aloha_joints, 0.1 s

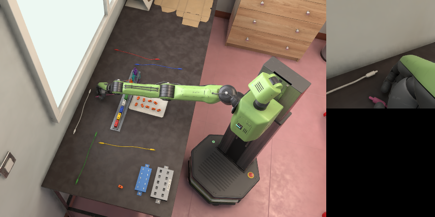R joints 57 53 24 -56 78, 501 -787 8, 41 -13 -90, -31 -95 0, 10, tips 18 29 106, 17 65 108, 6 44 74, -10 40 66. Torso joints 498. Base. Camera 1082 217 1669, -42 -34 -84, -72 69 7
[0.989, 0.926, 0.421, -0.976, 1.355, 0.11, 0.018, 0.029, 0.106, 0.017, 0.065, 0.108, 0.006, 0.044, 0.074, -0.010, 0.040, 0.066, 0.498, 0.000, 0.000, 0.000]

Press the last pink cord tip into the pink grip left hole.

[0.990, 0.926, 0.420, -0.976, 1.354, 0.11, 0.018, 0.029, 0.106, 0.017, 0.065, 0.108, 0.006, 0.044, 0.074, -0.010, 0.040, 0.066, 0.498, 0.000, 0.000, 0.000]
